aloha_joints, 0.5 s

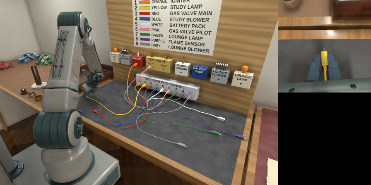R joints -34 41 1 106 68 33 -119, 461 417 16, -5 58 -81, 100 8 0, 12. Torso joints 454. Base. Camera -131 -440 528, 72 52 -46, 57 -82 -3
[-0.601, 0.711, 0.009, 1.846, 1.187, 0.570, -2.074, 0.11, 0.454, 0.000, 0.000, 0.000]

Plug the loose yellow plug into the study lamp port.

[-0.665, 0.619, -0.058, 1.867, 1.198, 0.532, -1.893, 0.00, 0.453, 0.000, 0.000, 0.000]
